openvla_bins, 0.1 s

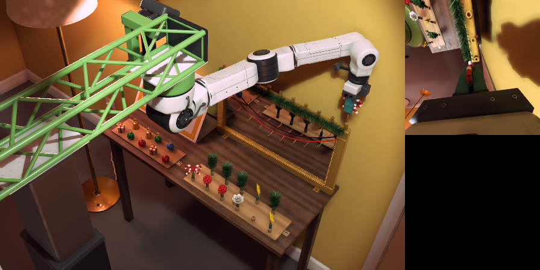R 524 -96 1678, 0 74 67, 65 -51 56, 12. Base. Camera 1545, 0 -73 -69

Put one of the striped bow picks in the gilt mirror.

129 130 132 128 128 128 0 128 128 128
